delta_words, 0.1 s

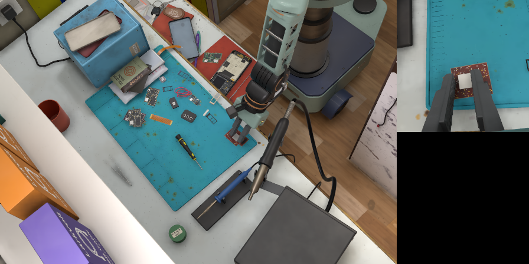R -55 1260 519, -44 78 -44, -70 0 71, 19. Camera 2048, -11 91 40, 99 12 0

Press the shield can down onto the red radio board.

R left 2 tipaway 0 close 16
